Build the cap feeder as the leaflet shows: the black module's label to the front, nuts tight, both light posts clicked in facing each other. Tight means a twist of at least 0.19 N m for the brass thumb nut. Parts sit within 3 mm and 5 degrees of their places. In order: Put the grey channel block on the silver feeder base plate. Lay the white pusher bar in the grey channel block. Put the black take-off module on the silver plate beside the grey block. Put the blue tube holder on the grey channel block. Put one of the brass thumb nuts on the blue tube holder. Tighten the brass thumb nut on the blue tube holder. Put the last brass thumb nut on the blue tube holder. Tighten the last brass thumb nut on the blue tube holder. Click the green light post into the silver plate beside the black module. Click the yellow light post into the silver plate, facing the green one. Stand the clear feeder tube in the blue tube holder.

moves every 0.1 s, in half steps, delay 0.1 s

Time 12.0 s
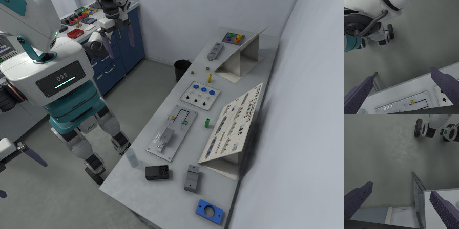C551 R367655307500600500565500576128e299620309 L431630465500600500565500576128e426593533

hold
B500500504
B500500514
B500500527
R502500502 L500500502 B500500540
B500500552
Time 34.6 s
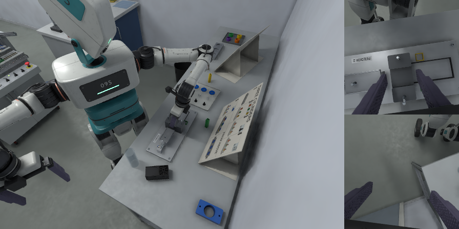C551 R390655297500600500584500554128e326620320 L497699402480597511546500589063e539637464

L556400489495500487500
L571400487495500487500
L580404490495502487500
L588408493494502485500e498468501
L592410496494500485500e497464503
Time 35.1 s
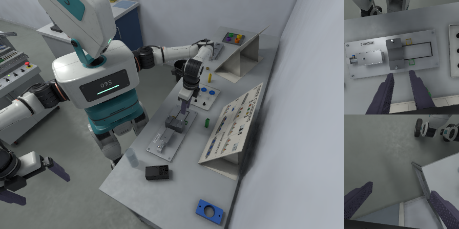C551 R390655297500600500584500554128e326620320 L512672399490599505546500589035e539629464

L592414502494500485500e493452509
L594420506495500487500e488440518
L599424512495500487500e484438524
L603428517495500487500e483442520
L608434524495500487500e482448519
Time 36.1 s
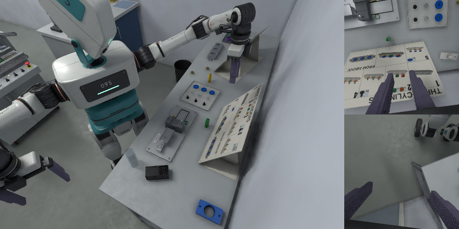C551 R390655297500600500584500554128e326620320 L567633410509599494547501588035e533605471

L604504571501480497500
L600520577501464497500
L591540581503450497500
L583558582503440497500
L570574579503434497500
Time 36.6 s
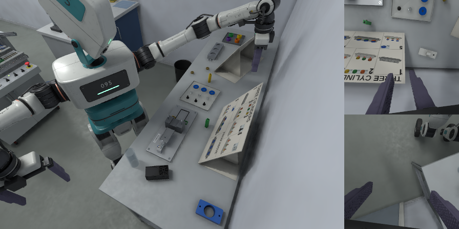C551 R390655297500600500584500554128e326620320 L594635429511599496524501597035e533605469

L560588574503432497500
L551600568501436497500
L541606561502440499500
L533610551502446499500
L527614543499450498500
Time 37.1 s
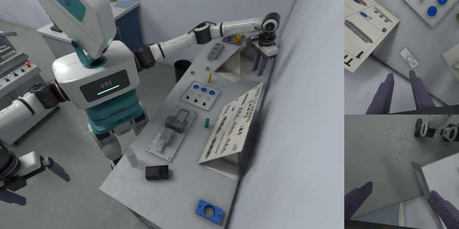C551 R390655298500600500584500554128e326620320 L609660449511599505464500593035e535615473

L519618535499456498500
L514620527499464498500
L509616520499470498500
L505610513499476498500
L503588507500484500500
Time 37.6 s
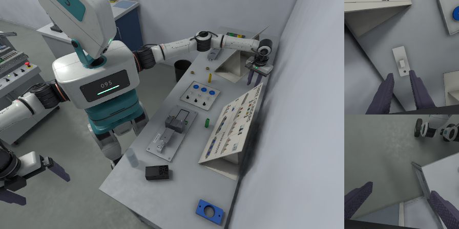C551 R390655297500600500584500554128e326620320 L614692458509599509431500573035e536625475

L502562504500490500500
L502532499
hold
L500500500
hold
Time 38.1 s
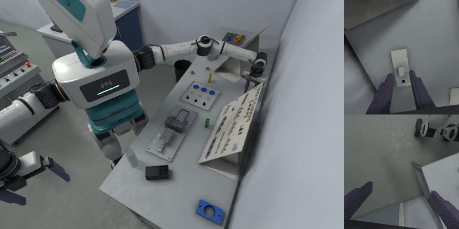C551 R390655297500600500584500554128e326620320 L614707459508599510425500566035e537630472

L500500500
hold
L500508500
L500524500
L500536500
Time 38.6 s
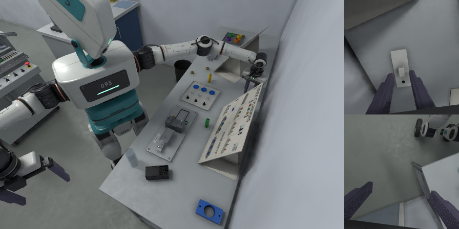C551 R390655297500600500584500554128e326620320 L614708459508599510425500566035e537630473

L500538500
L500530500
hold
L500502500
L500500500500500500465
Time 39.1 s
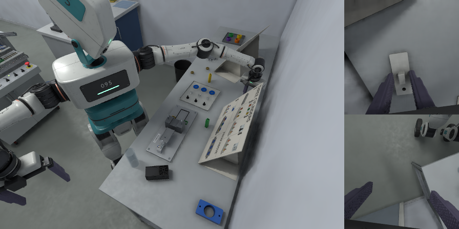C551 R390655297500600500584500554128e326620320 L614716459508599510425500566035e538632471

hold
hold
hold
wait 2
L500498500
L500488500
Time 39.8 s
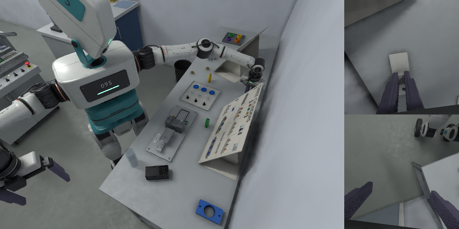C551 R390655297500600500584500554128e326620320 L614716459508599510425500566013e538632471

L500476500
L500472500
L500474500
L500482500
hold
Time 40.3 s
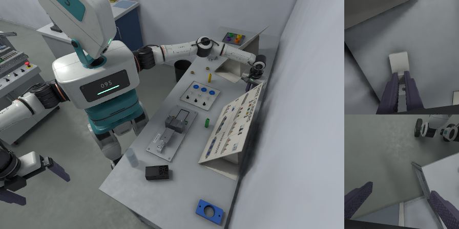C551 R390655297500600500584500554128e326620320 L614710459508599510425500566013e537631472

hold
hold
L500474500
L497442499
L492412492
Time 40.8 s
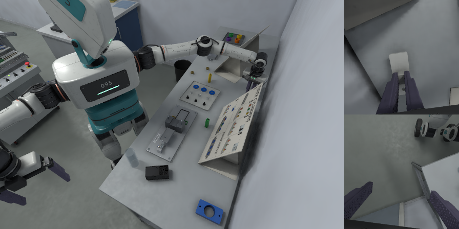C551 R390655297500600500584500554128e326620320 L614705459508599510425500566013e537630473

L487394486
L480386478e494464507
L470386469
L459390459
L448398450
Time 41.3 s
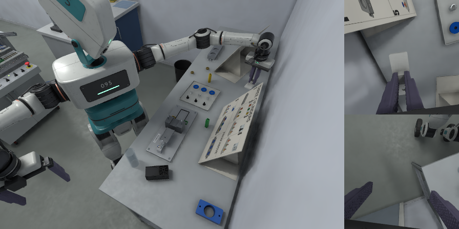C551 R390655297500600500584500554128e326620320 L609676453509599509425501566013e535622476

L435412441
L424424434
L416438431
L410452427499502503500e498482496
L403464426499516503500e494478502
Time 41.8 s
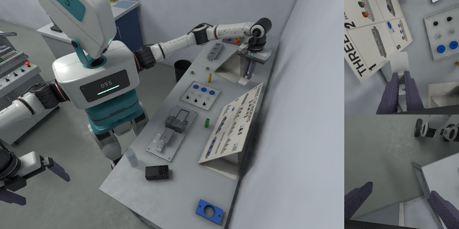C551 R390655297500600500584500554128e326620320 L590654436510599510425501566013e534618478

L399472426499534503500e494478502
L395482427499552503500e496486502
L392492431500566504500e497488499
L390498432500576504500
L389504434500582504500
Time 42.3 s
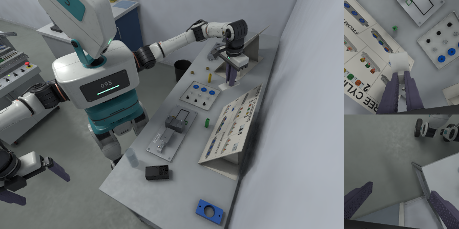C551 R390655297500600500584500554128e326620320 L565648418513599506454501589013e533613479

L391510438502586504500
L395516443502590504500
L397522446500590504500e501488487
L399524452500590504500e500486485
L401528455499590503500e502490480
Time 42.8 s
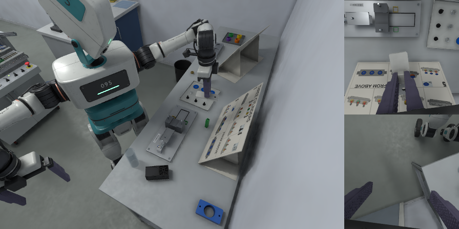C551 R390655297500600500584500554128e326620320 L534652401512599495540499592013e533610475

L404534458499590503500e502490475
L406540462502590504500e503488472
L407544466502590504500
L409552469500590504500
L413562474499588503500
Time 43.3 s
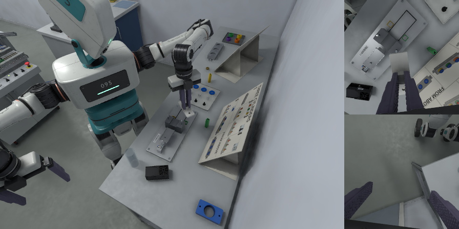C551 R390655297500600500584500554128e326620320 L511660392506599489592499539013e534607468

L419576478499588503500e507506456
L424590480501586502500e509508450
L440602486501568502500e510518452
L458604494500546504500e510530461
L478584499500524504500e507526475
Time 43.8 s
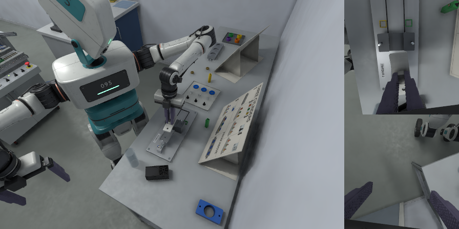C551 R390655297500600500584500554128e326620320 L490685386497599489592499461013e536609455

L489560500e506522484
L496532500498502501500
hold
hold
hold
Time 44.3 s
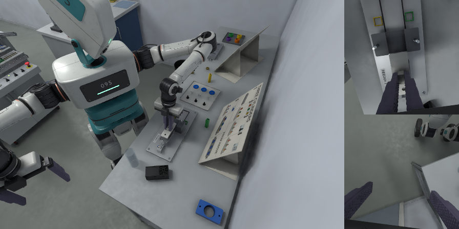C551 R390655297500600500584500554128e326620320 L489696386494599489589500454013e538614451

L500504500
L499506498
L499508498
L500510500
L500510500
L498508501
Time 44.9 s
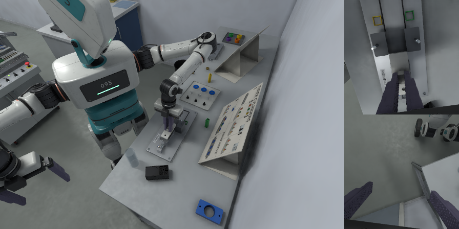C551 R390655297500600500584500554128e326620320 L488697385494599489589500454013e538614451

L498510501
L500512500
L500512500
L500510500
L500506500
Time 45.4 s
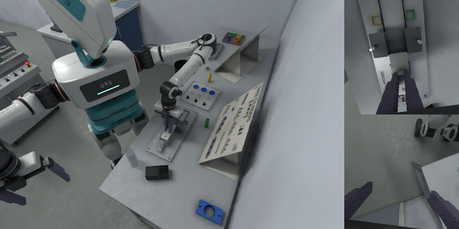C551 R390655297500600500584500554128e326620320 L488700385494599489589500454013e538616450

hold
hold
L500502500500500500516
hold
hold
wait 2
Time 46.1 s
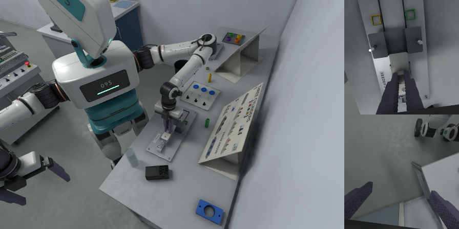C551 R390655297500600500584500554128e326620320 L488701385494599489589500454023e538616450

hold
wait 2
L500482500
L500460500
L500444500
L500438500e492472512
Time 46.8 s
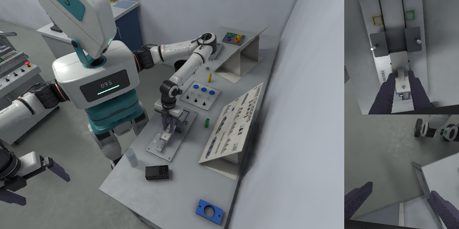C551 R390655297500600500584500554128e326620320 L488697385494599489589500454029e538615451

L500446500
L500460500
L500480500
L502494499
hold
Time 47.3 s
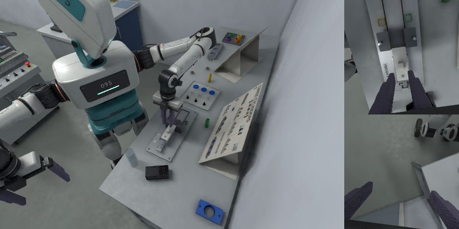C551 R390655297500600500584500554128e326620320 L488685385494599489589500454029e536610453

L500500500
B500500501
B500500506
B500500516
B500500527
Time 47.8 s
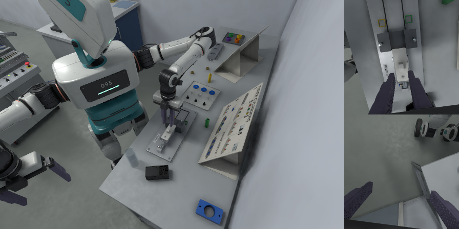C551 R392655297500600500584500555128e327620319 L489684387494599489589500455029e536610454

R503500501 B500500538
L501500502 B500500548
R502500499 B500500557
B500500564
B500500569
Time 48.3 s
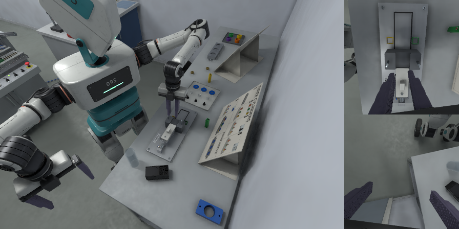C551 R415655297500600500573500569128e345620308 L495684402496599488596500472029e531610475

R502500502 B500500574
L500500502 B500500576
B500500577
B500500576
B500500573
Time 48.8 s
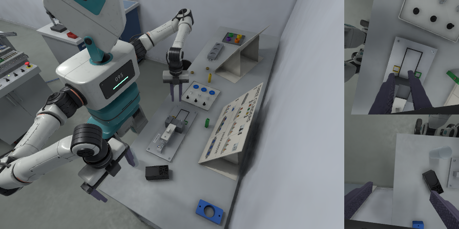C551 R453655306500600500550500587128e383620297 L500685429500599487600500500029e514610509

B500500569
B500500563
B500500555
R499500498 L501500498 B500500546
B500500537
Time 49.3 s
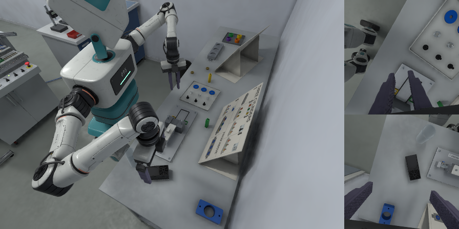C551 R482655321500600500528500596128e417620295 L497685452503599488597500524029e490610534

B500500526
R498500499 B500500515
R496500499 L501500498
hold
hold
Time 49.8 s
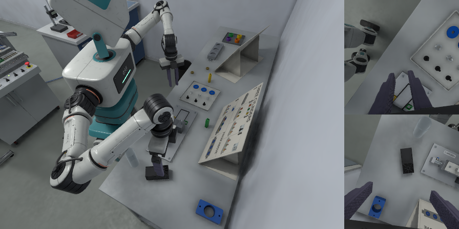C551 R489655327500600500521500598128e428620297 L496685459504599488595500531029e481610541

hold
hold
E495502
E473509
E442520
E411531
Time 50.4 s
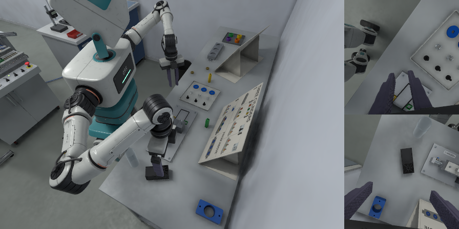C551 R489655326500600500521500598128e428620297 L496685458504599488595500531029e482610540

E395537
E398536
E420527
hold
hold
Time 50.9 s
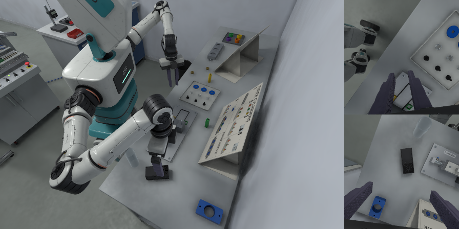C551 R489655326500600500521500598128e428620297 L496685458504599488595500531029e482610540

hold
hold
hold
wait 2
R498502500500516500500e489490498 L503490503500486500500
R497506503500534500460e485480499 L506480507500466500500
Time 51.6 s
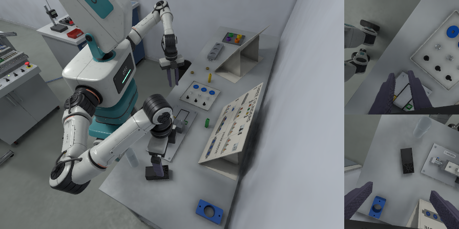C551 R489655327500600500523500597128e428620297 L496684458504599488595500532029e482610540

R491516504500556500460e477480497 L507478513500444500500
R489528505500574500460e476492495 L508482519502426502500
R487536507500582500500e480504494 L511484520503416503500
R487540507502586500462 L513484520502412502500
R487542507502588500500 L511484522500412502500
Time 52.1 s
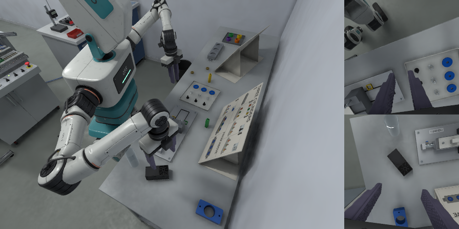C551 R486662328500600499576500565088e423617296 L498679463509599494557500582029e479607541

R485546507500588500500 L509486523500412502500e493482497
R485548507500588500500 L511488524500412502500e493480497
R485548507502588500500 L511488524500412502500e493484497
R485550507502588500500 L509490525501410504500e494490499
R485550507500588500500 L509488525498412502500e493492497
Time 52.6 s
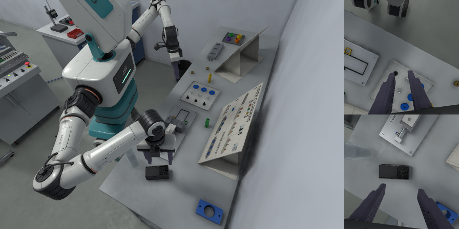C551 R482673330500600500600500495071e418621294 L501676469509600501485500599029e477603541

R487550507500588500500 L509490525498412502500e492492502
R485552507500588500500 L509490523498412502500e492492502
R485552507500588500500 L511490524500412502500e493494504
R485552507502588500500 L511490524500412500500e491496506
R485552507502586500500 L509492523498412500500e487496507
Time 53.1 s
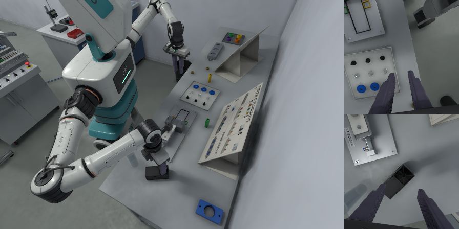C551 R478689332500600500556500417071e415625293 L504672476503600506412500547029e475601541

R485552507500580500500 L509490523498412500500
R489546506500558500500 L511490522498412500500e492512512
R493536504500532500500 L511492522500412500500e495518515
R496520501500514500500 L511494524500412500500e491512514
L511492522500412498500e487504513
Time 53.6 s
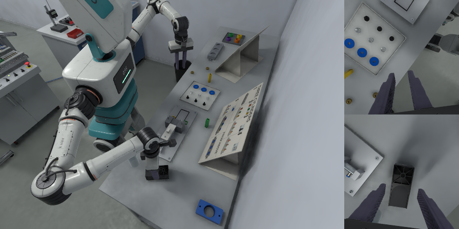C551 R475701333500600500506500400071e412628292 L507670482498600505406499465029e473602544

R500500500 L511492522500412498500e488510513
L511492522500412498500e491520514
L513494522500412498500e489516515
L513494522500412498500
L513494524500412498500
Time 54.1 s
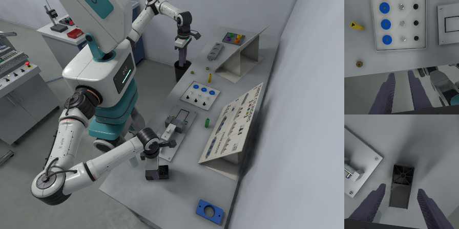C551 R475701333500600500505500400071e412629292 L510668488497600501464500407029e469606548

L513496524500412498500
L513496522502412498500
L511496522502412500500
L511498524502412500500
L513500524502412498500
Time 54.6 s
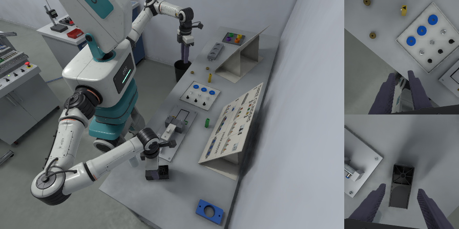C551 R475701333500600500505500400071e412629292 L514667495498600499546500411029e466609551

L513500522502414498500
L511504520502422500500e499516506
L510512518502444500500
L508518517502468500500
L504512509500486500500
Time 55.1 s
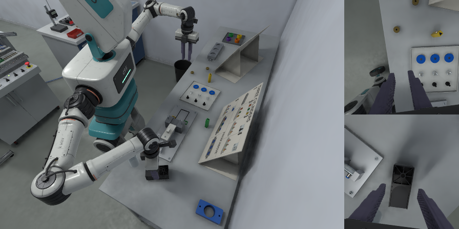C551 R475701333500600500505500400071e412628292 L517668500500600499591500459029e465612553

L500504502
hold
L500500500
R500504500
R500522502
R500540502
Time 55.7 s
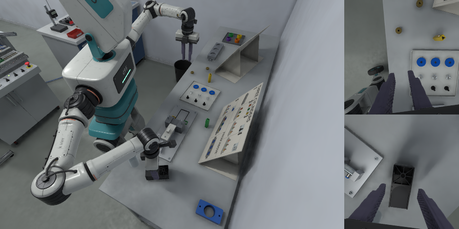C551 R475702333500600500505500400071e412628292 L517670501500600499592500462029e464613554

R498548502
R498544500
R500526500
hold
hold
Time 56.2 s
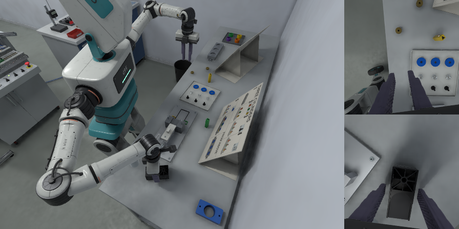C551 R475712334500600500505500400071e414631292 L517670501500600499592500462029e464613554

R500500500500500500460
R500500500500500500460
R500500500500500500460
hold
R500500500500500500460
R500500500500500500490
R500498500500500500490
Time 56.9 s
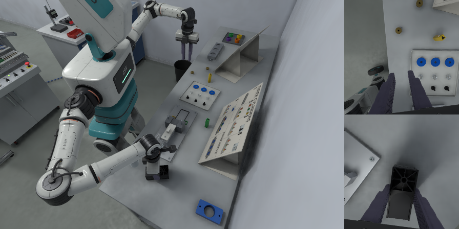C551 R475712334500600500505500400049e414631292 L517670501500600499592500462029e464613554

R500486500500500500490
R500474500
R500470500
R500474500
R500484500
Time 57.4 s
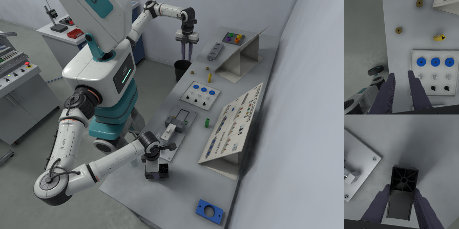C551 R475707334500600500505500400049e413630292 L517669501500600499592500462029e464613554

hold
hold
hold
R503480516500494500500
R508460537500486500500
R517446566500470500500
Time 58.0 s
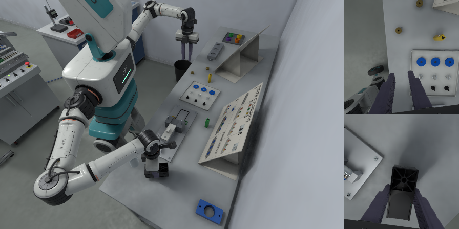C551 R475705334500600500506500400049e414629292 L517669501500600499592500462029e464613554

R522442591500454500500
R529444604500448500500
R532450610500448500500e604460545
R537456611500450500500
R539462612502452500500
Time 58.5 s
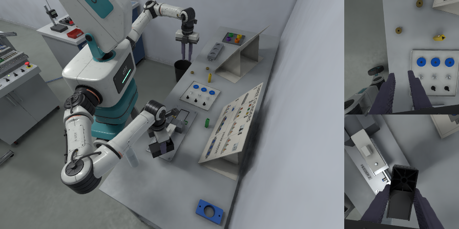C551 R482689359500600499546500411049e436621300 L517670501500600500592500462029e464613554

R541468614502456500500
R544474615502458500500
R544480615502458500500e582482593
R546488615502462500500e573486599
R550498614502468498500e563494601
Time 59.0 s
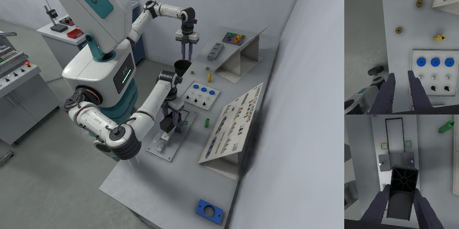C551 R492681388499600499576500435049e463615322 L517669501500600500592500462029e464613554

R549512612502476498500
R544530597502488498500
R537546574502496498500
R524552542
R512546516
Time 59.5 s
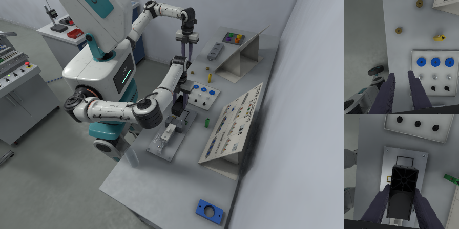C551 R504685417499600499589500454049e477617349 L517670501500600499592500462029e464613554

R504528499
hold
hold
R500500500
R500502500
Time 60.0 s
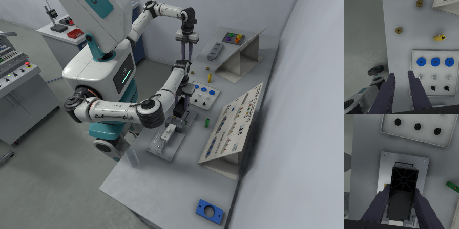C551 R506693420500600500589500454049e478620351 L517669501500600499592500462029e464613554

R500514500
R500530500
R500544500
R500552500
R500546498
